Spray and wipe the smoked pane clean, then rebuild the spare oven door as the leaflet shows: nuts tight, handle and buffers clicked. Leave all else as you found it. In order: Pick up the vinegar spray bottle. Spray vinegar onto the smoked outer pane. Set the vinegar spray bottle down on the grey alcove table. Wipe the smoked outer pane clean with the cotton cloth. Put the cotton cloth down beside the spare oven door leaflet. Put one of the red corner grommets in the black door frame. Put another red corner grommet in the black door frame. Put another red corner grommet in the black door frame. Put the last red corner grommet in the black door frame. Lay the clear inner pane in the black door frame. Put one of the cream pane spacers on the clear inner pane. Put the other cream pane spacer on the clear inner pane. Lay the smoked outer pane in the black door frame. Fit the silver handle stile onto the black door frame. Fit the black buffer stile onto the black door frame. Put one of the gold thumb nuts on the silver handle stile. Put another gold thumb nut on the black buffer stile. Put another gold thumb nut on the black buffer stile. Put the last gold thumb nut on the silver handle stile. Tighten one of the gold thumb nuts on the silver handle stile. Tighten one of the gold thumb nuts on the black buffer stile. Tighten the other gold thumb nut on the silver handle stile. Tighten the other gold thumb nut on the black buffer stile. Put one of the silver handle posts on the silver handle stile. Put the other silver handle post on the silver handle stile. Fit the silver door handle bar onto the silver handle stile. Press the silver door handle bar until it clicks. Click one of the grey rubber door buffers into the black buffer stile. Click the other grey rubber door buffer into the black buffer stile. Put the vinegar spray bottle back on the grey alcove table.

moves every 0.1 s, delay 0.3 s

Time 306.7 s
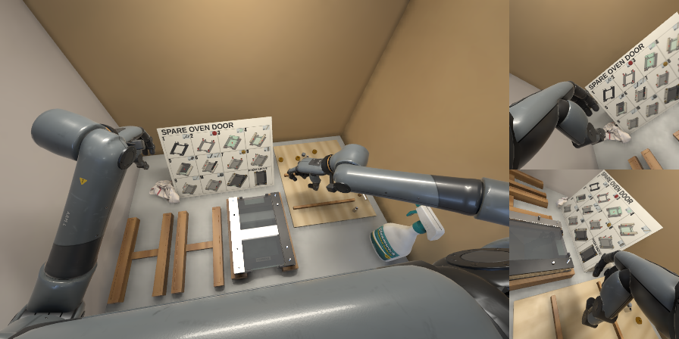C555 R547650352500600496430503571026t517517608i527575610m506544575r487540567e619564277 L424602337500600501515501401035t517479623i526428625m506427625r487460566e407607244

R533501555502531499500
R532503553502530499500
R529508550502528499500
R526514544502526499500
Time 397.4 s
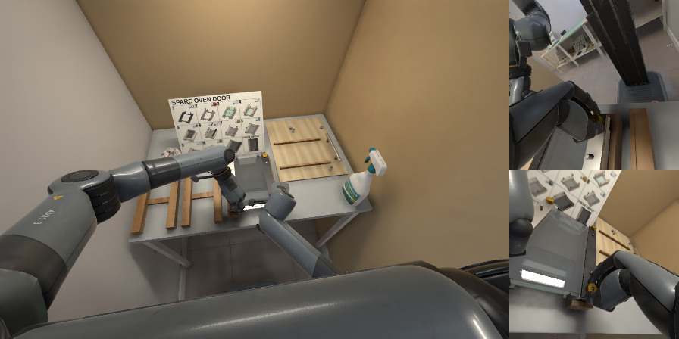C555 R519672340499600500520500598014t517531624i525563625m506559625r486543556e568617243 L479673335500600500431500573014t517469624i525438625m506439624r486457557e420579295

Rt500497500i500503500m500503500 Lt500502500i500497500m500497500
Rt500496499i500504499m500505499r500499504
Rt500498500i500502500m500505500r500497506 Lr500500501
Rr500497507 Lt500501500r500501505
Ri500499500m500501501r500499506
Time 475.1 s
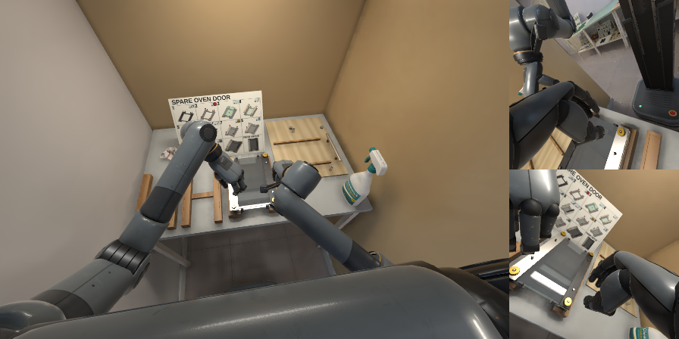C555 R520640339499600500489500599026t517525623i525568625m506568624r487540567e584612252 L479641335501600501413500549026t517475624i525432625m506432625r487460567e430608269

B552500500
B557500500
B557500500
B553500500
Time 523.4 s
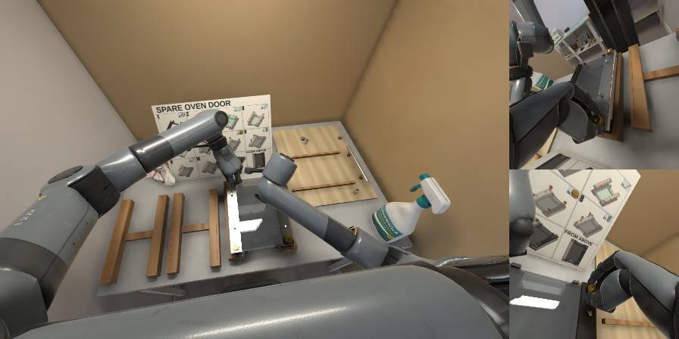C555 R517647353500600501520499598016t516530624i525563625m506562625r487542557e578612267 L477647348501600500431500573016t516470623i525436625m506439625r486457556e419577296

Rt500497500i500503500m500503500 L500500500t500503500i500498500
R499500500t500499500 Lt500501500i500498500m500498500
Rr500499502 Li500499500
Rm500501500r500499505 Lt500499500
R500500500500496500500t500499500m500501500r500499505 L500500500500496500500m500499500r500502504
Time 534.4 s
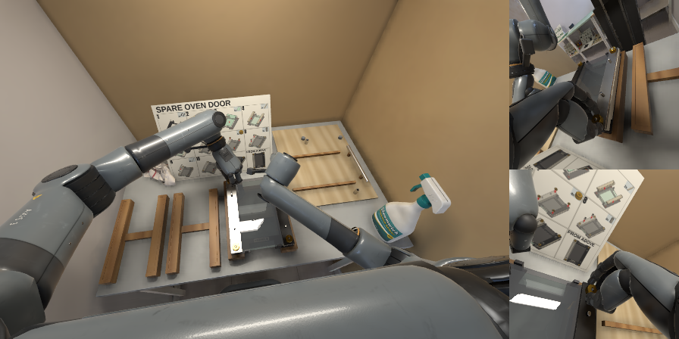C555 R517647353499600500519500598013t516531623i525561625m506560624r486542557e578612266 L477647348501600500431501572013t517468623i525437624m506441624r486457557e419576296

Rt503515495i499491497m500494497 Lt501490497i499507497m500504498
Rt501506499i500497499m500498499 Lt500496499i500503499m500502499
Rt500499500i500501500m500501500 Lt500501500i500499500m500499500
Ri500501500m500501500 Lt500501500i500499500m500499500
Rt500498500i500501500m500501500 Lt500502500i500498500m500498500
Rt500498500i500502500m500502500 Lt500502500i500498500m500498500
Rt500497500i500503500m500503500 Lt500502500i500498500m500498500
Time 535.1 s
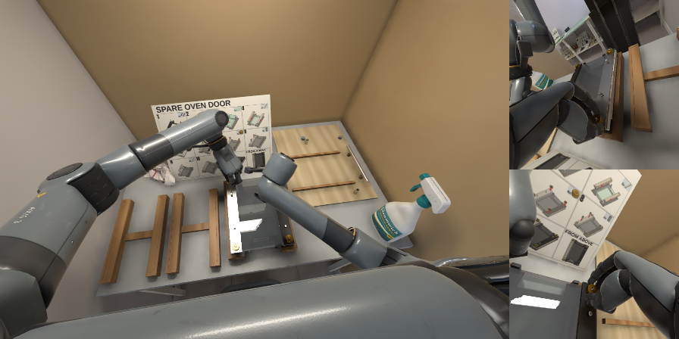C555 R517647353499600500520500598016t516530623i525563625m506562624r486542557e577612266 L477647348501600500431501572016t517470623i525436624m506439624r486457556e419576296

R500500500 Lt500501500m500498500
Rt500499500
hold
R500500500500499500500t500501500 L500499500500499500500r500501501
R500500500500490500500e513494502 L500500500500490500500m500498500r500501505
R501500500500478500500 L500500500500478500500t500501500r500501505
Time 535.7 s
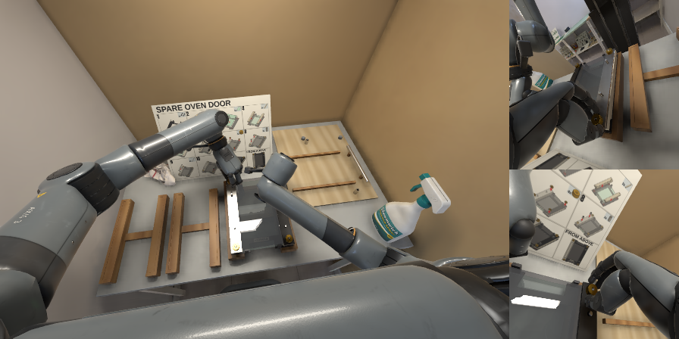C555 R517647353499600500520500598022t515527623i525566625m506565625r486542557e577613266 L477647348501600500431501572021t517472623i525433624m506436624r486457556e419576296

R501501500500464500500 L499500499500463500500r500501505
R501501499500452500500t501500500i500501500m500501500r500499502 L500500499500452500500m500499500r500501505
R501501499500446500500 L499501499501447500500r500501504e459505467
R502501500500446501500t500499500 L500501499501446500500r500501504e466509464
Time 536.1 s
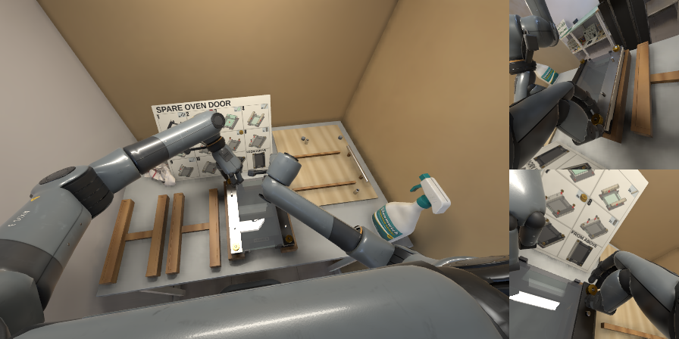C555 R517648353500600500496500600021t516528623i525566625m506565625r486542557e587608268 L477648348500600500416500554022t517472623i525433624m506435624r487458561e411578291

R502501500499448501500 L501501499500448499500e478520461
R503501501499449500500 L501501500501450499500
R502501501499451501500 L501500500501451499500e501533463
R502501501499451501500e489480534 L501499499501451499500m500499501
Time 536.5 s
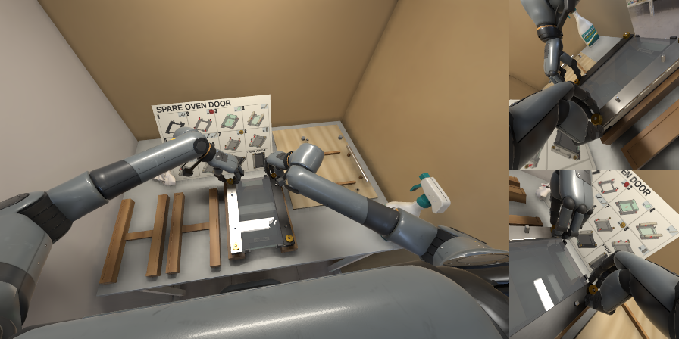C555 R517648353500600500426500567022t517528623i525568625m506566625r487541558e603590280 L477647348499600500402499478023t517473623i525434624m506434624r487459566e397583276

R501500500499449500500 L501500499501449500500
R500500500499447501500 L501500500501447501500
R499500500498446501500 L501500501501446501500
R499500500499445500500i500498499m500501500 L501500501501445501500
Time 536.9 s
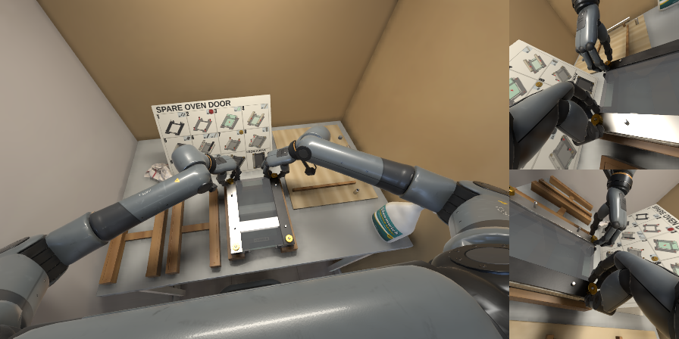C555 R518648353501600500400501499022t516528623i525567625m506565624r487541559e600580295 L477647348501600500443500418023t517473623i525434624m506433624r487460566e402598261

R500500501499451499500 L501501500500451501500e548519501
R502500501499463499500i499493498 L501500500500463502500
R504501500500476499500i499491498 L501499500500476502500
R501500499500490499500i500496499
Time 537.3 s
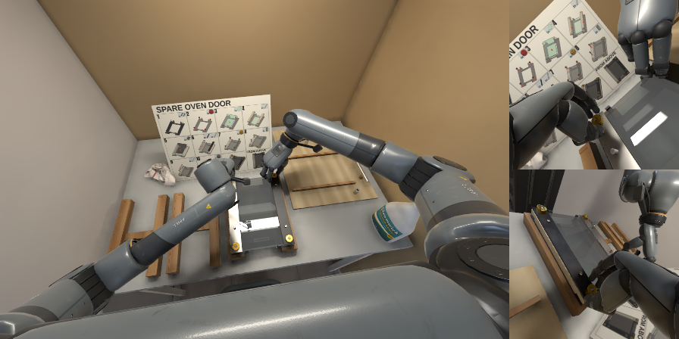C555 R517648353499600500432499427026t516527623i526573626m506566624r487541559e583578308 L477647348502600501520500402023t517473623i525434624m506433625r487460566e423611256

R500500500500498499500i500499500 L501500499500498501500
Ri500501501r500499503
Ri500502501
hold
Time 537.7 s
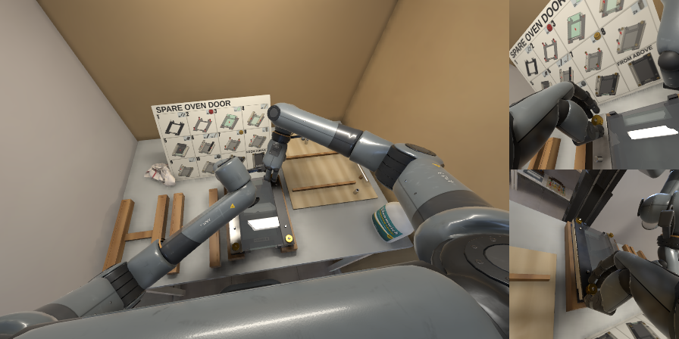C555 R517648353500600499456499410021t516527623i525564624m506566624r487541559e578578311 L477647348501600501548500412023t517473623i525434624m506433625r487460566e429612258

Rt500501500i500498500m500498500r500500506 Lt500499500i500502500m500503499
Rt500503500i500496500m500496500 Lt500496500i500504500m500506499
Lm500505500
R500500500t500503500i500499500m500496500 Li500504500m500504500
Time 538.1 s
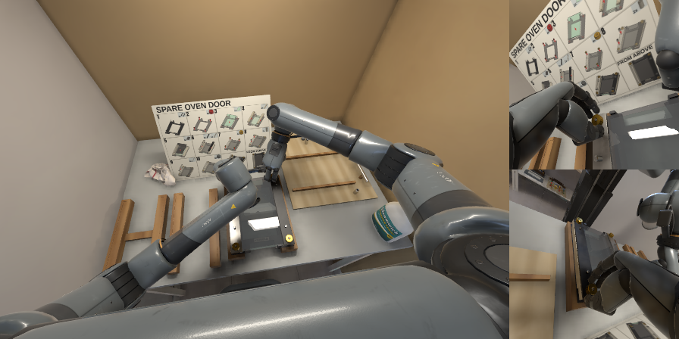C555 R517648353500600499456500410022t516527623i525565624m506566624r487540562e578578311 L477647348500600501548500412023t517473623i525434624m506433625r487460566e429612258

Rt500498501i500501500m500496501 Lt500502500i500499500m500504500
Rt500499500i500499500m500501500 Lt500501500i500501500m500501500
Rt502511497i499493498m500495497r500500499 Lt501488497i500506498m500505498r500500499
Rt503525491i499486495m500490494r500500497 Lt502477492i499512496m500510495r500500497
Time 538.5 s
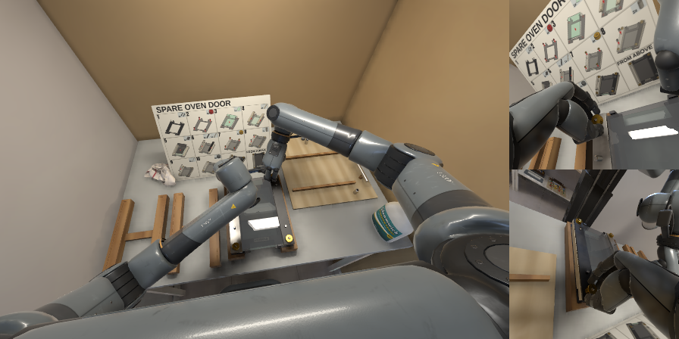C555 R517648353500600499456499410017t516529623i525564625m506562625r487541567e578578311 L477647348500600501548501412017t517471623i525437625m506438625r487460566e429612258

Rt503528489i499484494m500487494 L500500500t502480494i499510497m500509496
Rr500500497 Lt502478492i499511496m500510495r500500497
R500500500500502500500t504526490i499485495m500488495r500500497 L500500500500502500500i499512496r500500497
R500500499500511500500 L499500500500511500500t503476491i499513496m500511495
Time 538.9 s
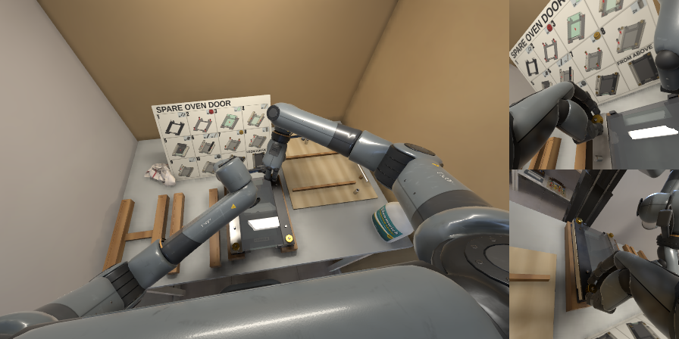C555 R517648353500600499456499410013t516532622i525562624m506561623r487541564e578578311 L477647348500600501548500412013t517469623i525438624m506440624r487459564e429612258

R500500499500523500500r500500497 L499500500500523500500r500500497
R500500499500538500500 L499500500500537500500t503474490i499514495m500512494r500500497
R500500499500549500500t505529488i499484494m500487494r500500497e540503473 L499500500500549500500t504471488i499515495m500514494e451480501
R500500499500553500500t506530487i499483494 L499500500500554500500t504468486i499516494m500515493r500499497
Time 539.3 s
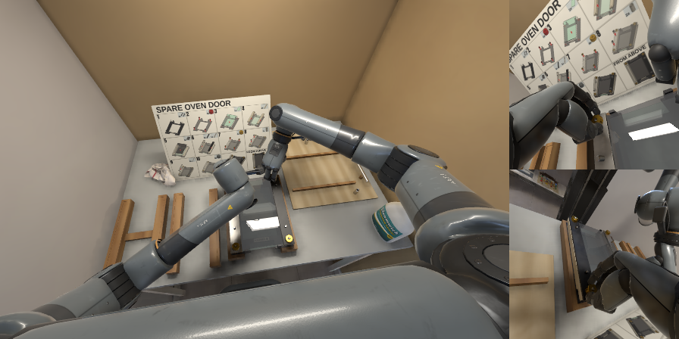C555 R517648353500600499441499419012t515532623i525562624m506560624r487541561e582579309 L477647348500600501532501405013t517469623i525438624m506441624r487459561e424611257

R500501499500554500500r500501498 L499500500500554499500
R500501499500553500500 L499501500500552499500
R500501499500550500500e520515463 L499501500500551499500r500499499
R500501499501549500500m500486493r500501499 L499501500499550500500
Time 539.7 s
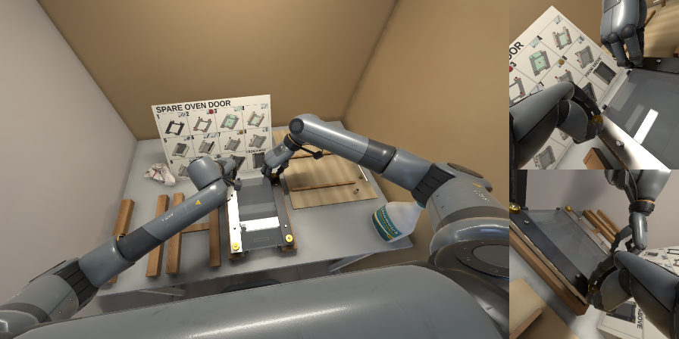C555 R517648353500600499401500484012t515532623i525561624m506560624r487541558e599580297 L477647348500600501456501410012t517468623i525438624m506441624r487459557e404600260

R499501499501550500500e499533461 L499501501499549500500
R499501499500550500500 L499501501499550500500
R499501500500551500500 L499501500499551500500i499518493m500513493
R499501500501553500500 L500501499499552500500
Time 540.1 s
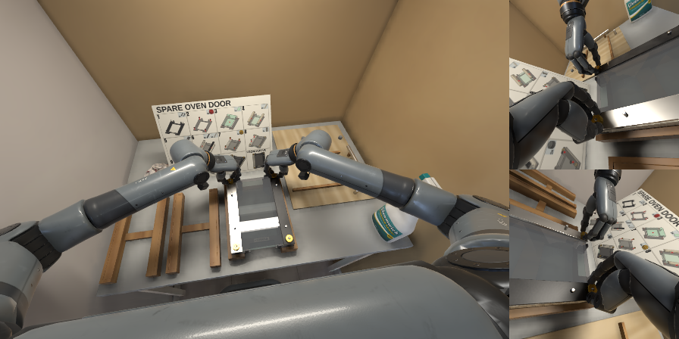C555 R517648353500600499417500556012t514532622i525562625m506560624r487542557e604589281 L477647348500600501406501465012t517468623i525438625m506442624r486458556e396582275

R499501500501554499500t510530487 L501500499499554500500
R500500500501549499500 L501500498499549500500t499471487i498521492m500510494
R500500500500538499500t513530487 L500500497500538501500t502471487i498522491m500506497
R500500499500525499500 L500500497500524501500i498523491m500498502
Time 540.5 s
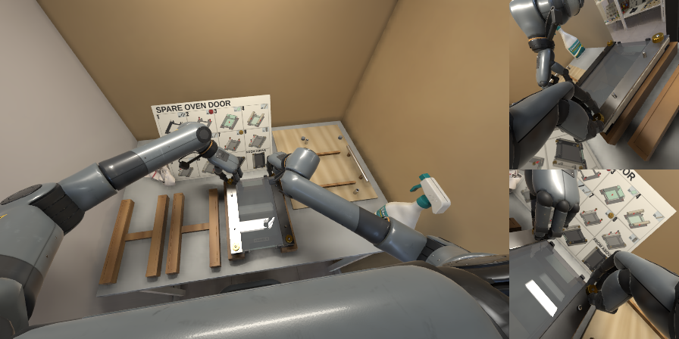C555 R517648353499600500481500598011t511533622i525560624m506560624r486542557e589607268 L477647349501600501409501541009t518466622i525435625m506447622r486458556e409578290

Rt513530487i499483493m500492497 L500500497500511501500
R497500499500503499500 Li498523491m500494504
hold
Rt514530486i498481492
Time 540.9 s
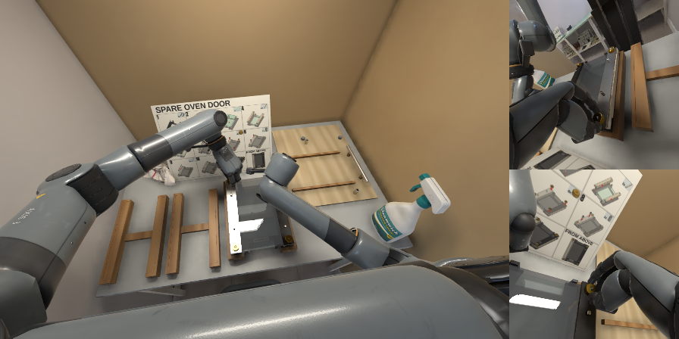C555 R517648353499600500519500598009t512533622i525562625m506556622r486542557e578612265 L477647348501600500431501572004t514465622i525435625m506453619r486458556e419576296

R499499499500500500500 L499500499500500500500t508472487i498524490
hold
hold
Rt512529487i498478491m500501500
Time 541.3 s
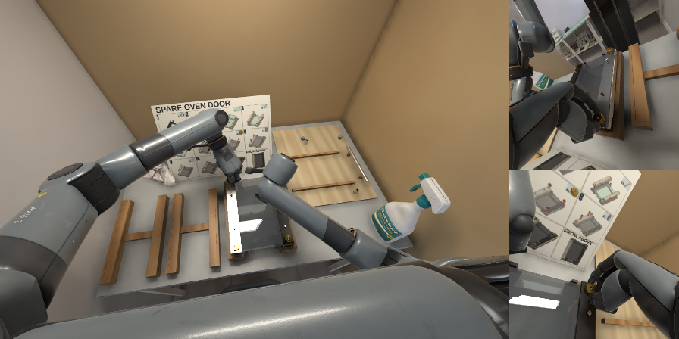C555 R517648353500600500520500598008t513534622i525563625m506555622r486542557e577612266 L477647349501600500431501573004t513464622i525435625m506452619r486458556e419576296

hold
Rt509520492i499484494 Lt506481493i498518494m500496502
Rt503506498i500495499m500499500 Lt502494499i500505499m500499501
Rt500499500i500501500 Lt500501500i500499500m500499500
Rt500499500i500501500m500500499 L499501499t500501500i500499500
Rt501499500i500502500m500502500 Lt500501499i500498499m500497500
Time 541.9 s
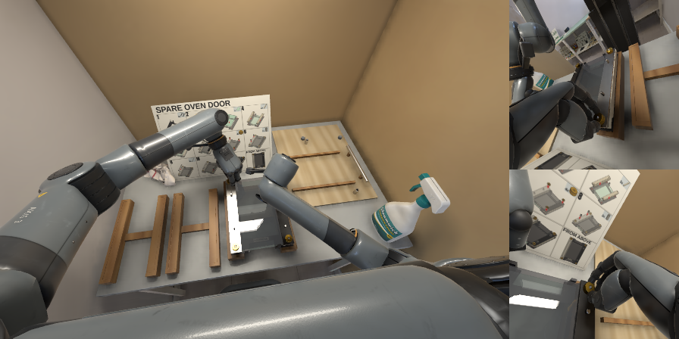C555 R518648353500600501520499598007t514534622i525564625m506551620r486542557e578612266 L477647349501600501431501573005t513464622i525435625m506451620r486458556e419576296

Rt501499500i500502500m500503501 Lt500502500i500498500m500496501
Rt502496500i500504500m500510502r500499502 Lt501505500i500496499m500489502r500501502
Rt503495501i500502500m500515504r500499505 Lt503506501i500498500m500482505r500501505
Rt503495501i500500499m500518505r500499505 Li500501500m500479506r500502506
R499500501t502498501m500515504r500499506 Lt502502501i500503500m500482505r500502506
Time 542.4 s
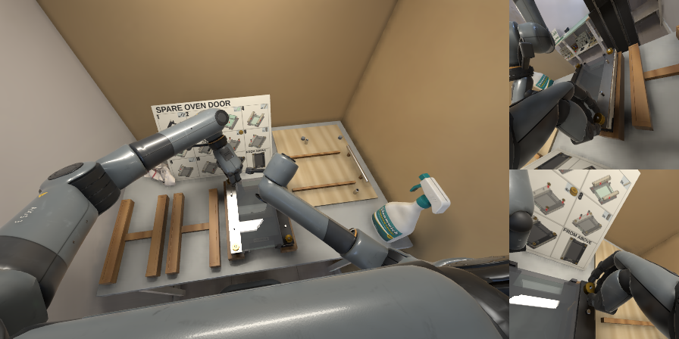C555 R518648353500600500520500598011t514531622i525567625m506551620r486542557e577613266 L477647349502600500432501573010t513468622i525432625m506451619r486458556e419576296

R500500500500498500500i500499500m500504502r500499505 L500500500500498500500t501501501m500496502r500501505
R500500500500491500500m500498500r500499504 L501500499500491501500t501500501m500503500r500500504
R500500500500483500500i500499500 L501501498500483501500i500501500
R500500500500474500500r500500501 L500501498500474500500
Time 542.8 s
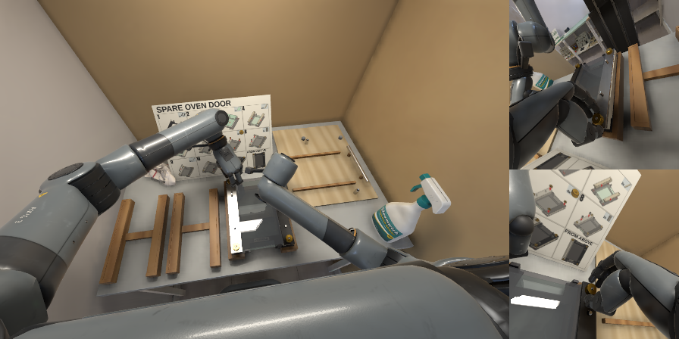C555 R517648353500600500520500598026t517526623i525567624m506570625r487541563e578612266 L477647349501600500431501573026t516473623i525432625m506428625r487460563e420576296

R500500499500469500500 L499500499500468499500
R500500499500472500500 L499500500500472499500m500501500
R500500500500480501500 L500500500500480500500e483501488
R501500501500490501500 L500500500500490500500
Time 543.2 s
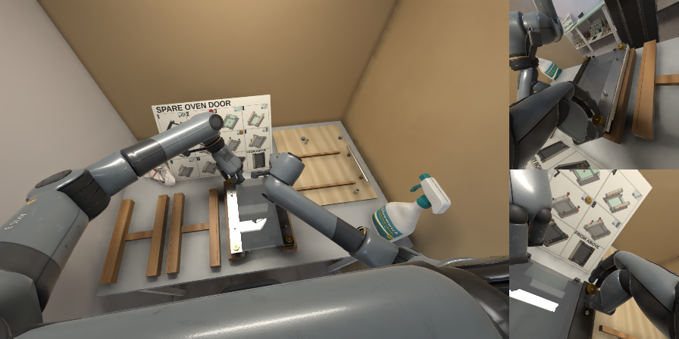C555 R517648353500600500489500599023t517527623i525566624m506567624r487540566e587608267 L477648348500600500412500548023t517473624i525434625m506433625r487460566e410579290

R500500500
hold
hold
hold
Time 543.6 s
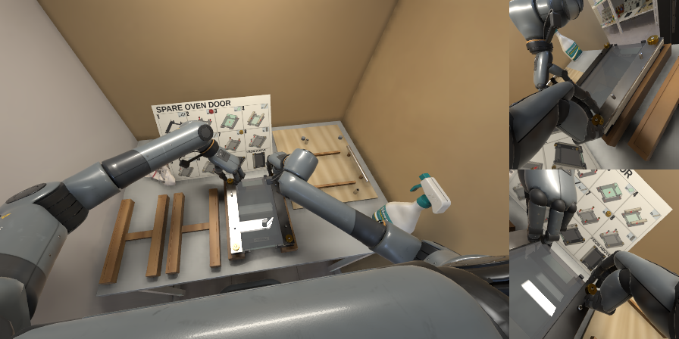C555 R517647353499600501465499594023t517527623i525566624m506567624r487540566e592605268 L477647348501600500403501525023t517473624i525434625m506434625r487460566e405579287

Rt500499500 Lt500499500i500501500
Rt500503500i500496500m500495500 Lt500495500i500505500m500505500
hold
Rt500504500i500496500 L499500500t500495500i499505500m500505500
Rt500503500i500501500m500495500 Lt500500499i500501500m500505500
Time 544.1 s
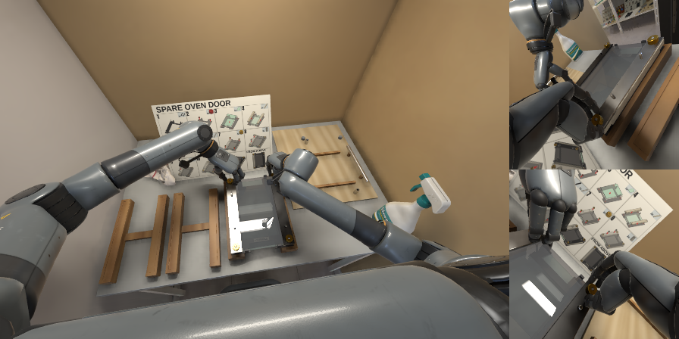C555 R517647353499600500465499594023t517527623i525566624m506567624r487540566e592605268 L477647348501600500403501525022t517472624i525434625m506434625r487460566e406579287

Rt500503500i500501500m500501500 Lm500505500
R500500500t500504499i500496499m500498499 Lt501492498i500505499m500502499
Rt501514496i499491498m500493497r500500498 Lt502482495i499510497m500506496r500500498
Rm500492497r500500497 L499500500t503477493i499512496m500508495r500500497
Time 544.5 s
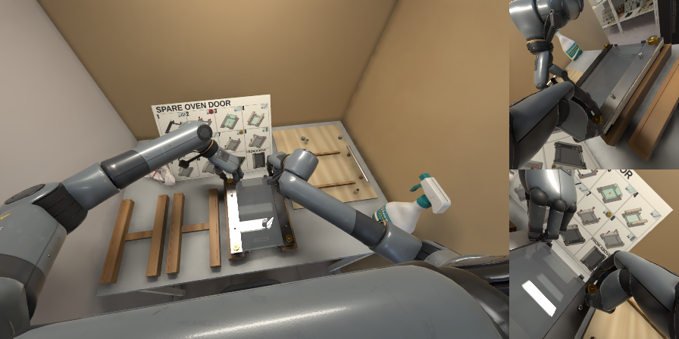C555 R517647353499600500465499594017t517530623i525565625m506563625r487540566e592605268 L477647348501600500403501526016t516471623i525437625m506440625r487460566e405579287

Rt502516494i499491497m500492496
Rt502517494i499491497m500492496r500500497 Lt502480493i499512496r500500497
Rt502518494i499490497m500491497r500500497 Lr500500497
hold
Rr500500497 Lr500500497
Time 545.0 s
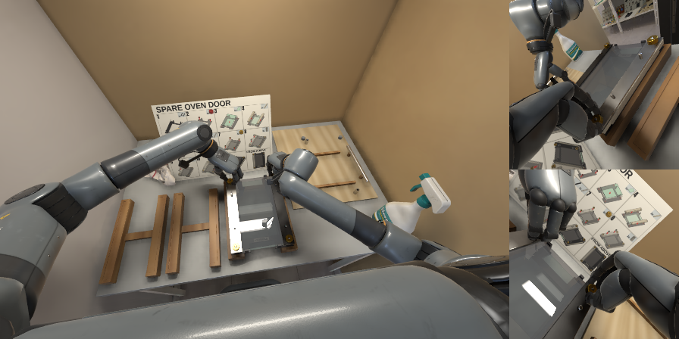C555 R517648353499600500465499594013t517532623i525562624m506561624r487540563e592605268 L477647348501600500403501525013t517468623i525438625m506440624r487460563e405579287

R500500500500503500500 L500500500500503500500
R499500500500509500500e493504499 L500500500501509500500
R499500500500513500500r500501498 L500500500500513500500r500499498
R500500500500514500500 L500500500500514500500t502477492i499514495m500509496
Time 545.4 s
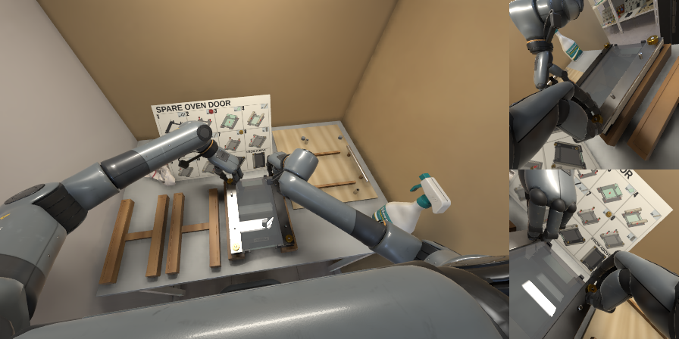C555 R517648353499600500467499594013t517532623i525562625m506560624r487540560e592605268 L477647348501600500404501527013t517468623i525438625m506440624r487460560e406579287

R500500500500514500500m500491496r500501498 L500500500500514500500t502475491i499516495m500510496r500499498
R500500500500514499500t505521492i499489496m500490495r500501499 L500500499500514500500t503472489i499517494m500510495r500499499
R500500500500514499500t506524491i499488496m500489494r500501499 L500500499500514501500i499518493r500499499
R500500500500514500500t508527490i499487496m500487494r500501499 L500500499500514501500r500499499
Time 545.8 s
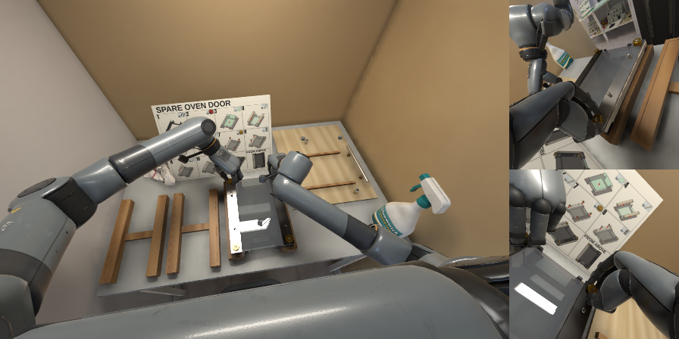C555 R517648353499600501486499599013t514532623i525561624m506561624r487541558e587608266 L477647348501600500411501546012t516467623i525437625m506442624r487459558e411578290

R500500500500512500500m500488494 L499500498500511500500
R500500500500508500500t509527489i499487495 L499500498500508500500
R500500500500505500500 L499500498500506501500
R500500500500505500500 L499500498500505501500
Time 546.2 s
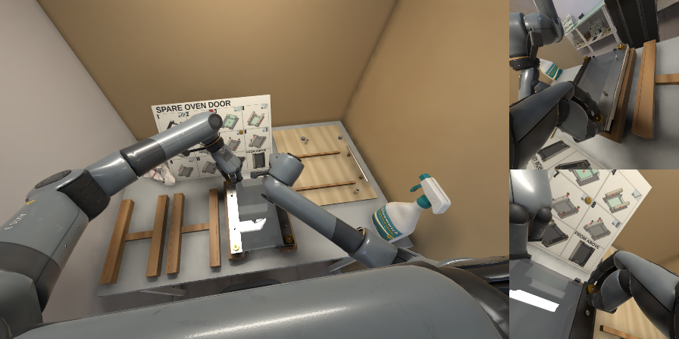C555 R516648353499600500506500600012t513532623i525561625m506560624r486542556e580611266 L477648348501600500421501562011t518467623i525436625m506443623r486458556e415577294

R500500500500505500500 L499500498500505500500
R500500500500505499500 L499500498500505500500
R500500500500505499500 L499500498500505501500
R500500500500505500500t510527489 L499500498500505501500t500473489m500507497
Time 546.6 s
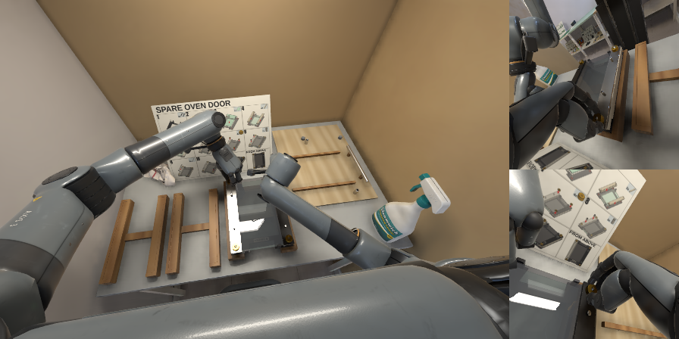C555 R516648353499600500513500599012t514532623i525561624m506560624r486543556e578612265 L477648348501600500427501568011t519467623i525436625m506443623r486458556e418577295

R500500500500505500500 L499500498500505500500
R500500500500505500500 L499500498500505500500
R500500500500505500500 L499500498500505501500
R500500499500500500500 L500500499500500500500
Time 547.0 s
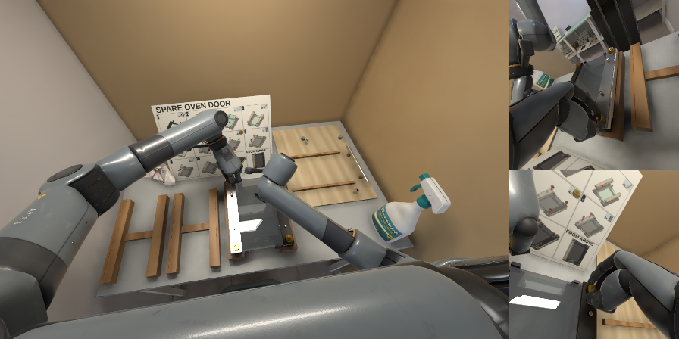C555 R516648353499600500520500598012t516532623i525561624m506560624r486543556e576613266 L477648348501600500431501573011t519467623i525436625m506444623r486458556e419576296

Lt499473489i498520493m500506497
hold
hold
hold
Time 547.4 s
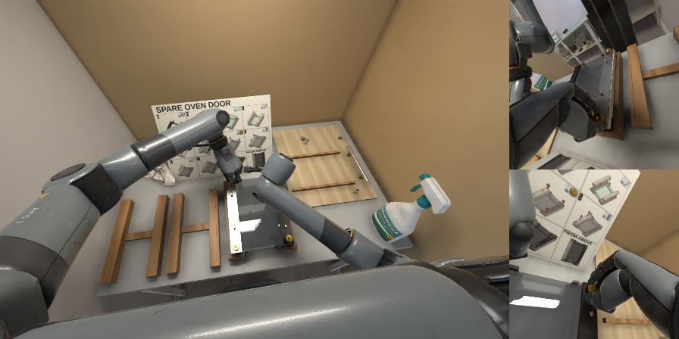C555 R517648353499600500522500598012t517532623i525561624m506560624r486543556e576613266 L478647349502600501432501574011t518467623i525436625m506444623r486458556e420576296

hold
R500499499500504500500 Lt507475490
R500499499500507500500
R499499499500509500500
R499499499500509500500
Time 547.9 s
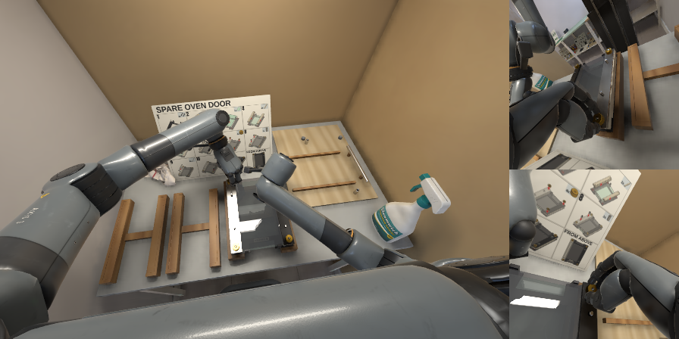C555 R517648353499600500522500598012t517532623i525561624m506560624r486543556e575613265 L478648348502600500433501574008t512465623i525436625m506445623r486458556e420576296

R500499499500509500500 Lt508475490
R500499499500508500500
R500499499500505500500
hold
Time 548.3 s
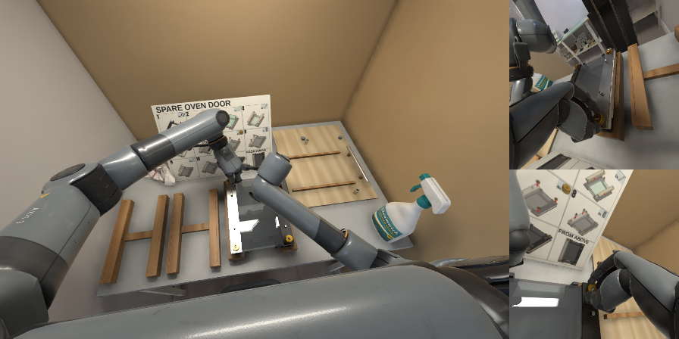C555 R516648353499600500534500594012t518532623i525561624m506560624r486543556e571614265 L478648348501600500433501574008t513465623i525436625m506445623r486458556e420576296

hold
Lt509475490i498520492m500504498
Rt504520493i499490497m500491496 Lt507481493i499516494m500503498
Rt501507498i500497499m500497499 Lt502493498i500505498m500501499
Rt500499500i500501500m500501500 Lt499500500i500499500m500499500
Ri500501500m500501500 Lt499501500i500499500m500499500
Rt501498500i500502500m500501500 Lt500502500i500498500m500498500
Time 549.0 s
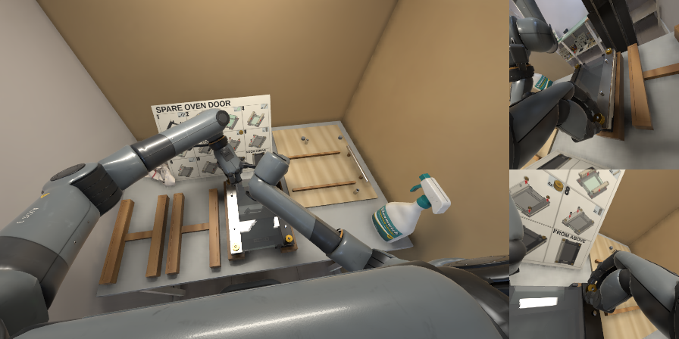C555 R516648353499600500539500592013t517532623i525562624m506561624r486543556e570615265 L478648348502600500433501574009t514466623i525436625m506445623r486458556e420576296

Rt501498500i500502500m500502500 Lt500502500i500498500m500497500
Rt500495500i500504500m500504500r500499502 Lt501505500i500495500m500492501r500501502
Rt500496500i500505500m500504500r500499505 Lt503507500m500488501r500501505
Ri500503500r500499505 L499500500t503505500m500488501r500500506
Rt500499500i500501500m500502500r500499505 Lm500495501r500501505
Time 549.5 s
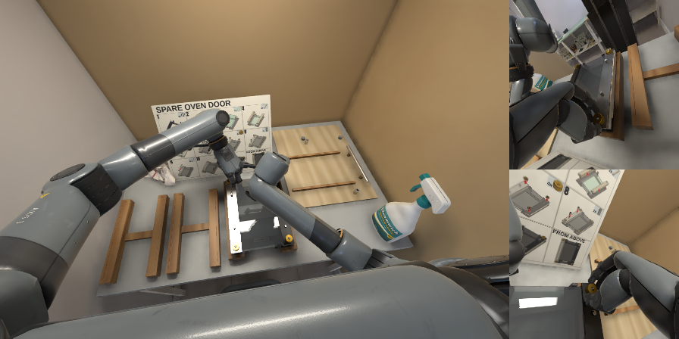C555 R517647353499600500540500592019t518529623i525565625m506564624r486542556e570615266 L478648348501600500433501574015t513469623i525433625m506442623r486458556e420576296

Rr500499505 Lt501500500r500501505
Rr500499505 Li500501499m500502500r500501504
R500498500 L500497500
R500486500 L500486500r500500502
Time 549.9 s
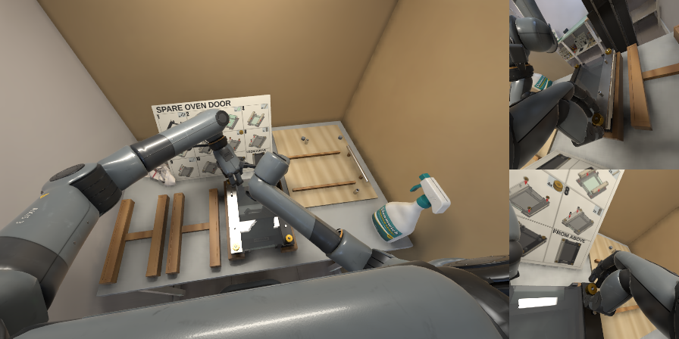C555 R517647353499600500540500592026t517525623i525568625m506568624r487541562e570615266 L477648349501600500433501574028t516474623i526429625m506430624r487459563e420576296

R500473500 L500473500i500501500
R499467500 L501467500i500502500
R499469500e498497511 L500469500
R500481500 L500481500
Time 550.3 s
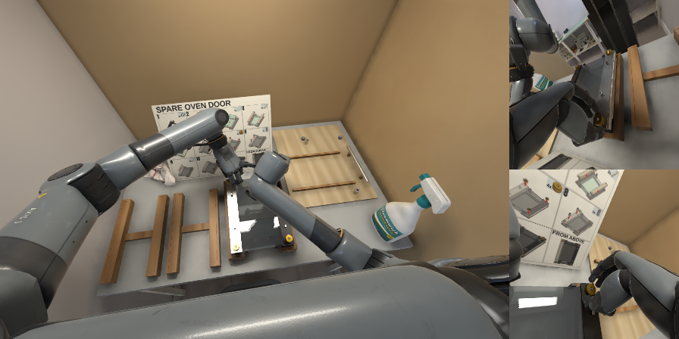C555 R517643353499600500540500592026t517525623i525568625m506568624r487540566e569615267 L477643348501600501433500574027t516474623i526430624m506432624r487459566e418574296

R501494500 Lt501500500
L501500500
hold
hold
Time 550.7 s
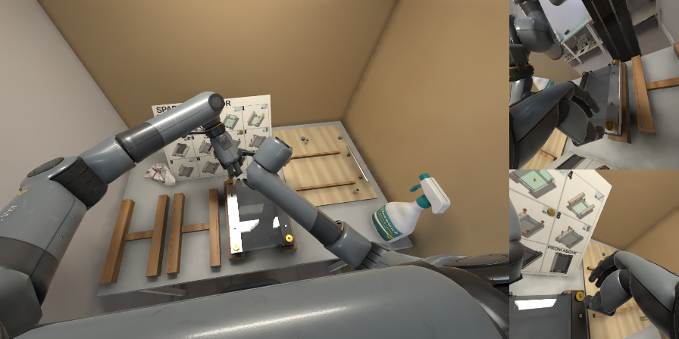C555 R517633353499600500540500592026t517525623i525568625m506568624r487540566e569614270 L477633349501600501433500574026t516474623i525432624m506432624r487460567e415572297

Le503511496
Le508523492
Le512527490
L501500500e515526490
